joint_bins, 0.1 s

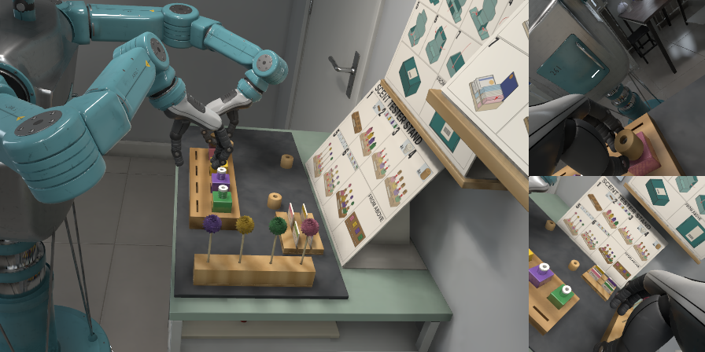R joints 123 60 -91 138 77 -85 76, 420 -202 213, 0 0 -100, 100 6 0, 50, tips 15 14 124, 24 79 125, 7 79 125. L joints 101 15 -98 62 127 -104 -121, 482 106 97, 0 -1 -100, 98 19 0, 16, tips 9 -32 122, 24 -69 126, 6 -56 122. Torso joints 269. Base. Camera 375 -1062 715, 17 84 -52, 98 -12 13

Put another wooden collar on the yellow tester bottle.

128 128 128 128 128 128 128 134 128 128 128 128 128 128 128 128 128 128 128 128 128 128 128 128 106 131 135 128 128 123 127 129 120 128 128 128 128 128
